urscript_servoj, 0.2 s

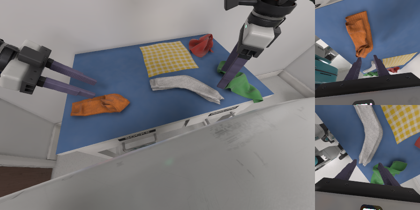R joints 110 79 -88 123 -74 106 2, 336 -344 862, 0 0 -100, 71 -71 0, 84. L joints 95 57 -89 104 125 -68 -56, 440 116 854, -6 -65 -76, 99 -13 4, 48. Torso joints 182. Base. Head -19 58. Camera 135 -22 1136, 50 -17 -85, -32 -95 0
servoj([1.9166, 1.3743, -1.5319, 2.1499, -1.2975, 1.8432, 0.0280]) # right
rq_move(88) # right
servoj([1.6627, 0.9875, -1.5490, 1.8080, 2.1904, -1.1875, -0.9739]) # left
rq_move(160) # left
set_torso([0.182])
set_base([0.000, 0.000, 0.0000])
set_head([-0.3272, 1.0136])

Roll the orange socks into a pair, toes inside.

servoj([1.7189, 0.9075, -1.5671, 1.7995, 2.1138, -1.2626, -0.9302]) # left
rq_move(138) # left
